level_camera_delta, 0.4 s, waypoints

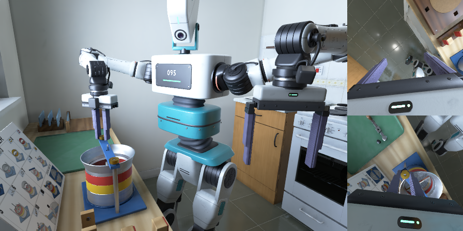R -278 282 783, 0 100 0, 95 0 -32, 29. L 240 210 438, 0 100 0, -100 0 8, 128. Base. Camera 484, 0 24 97, 100 -1 0

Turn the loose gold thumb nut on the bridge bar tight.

R500500500500584500494 B500500500
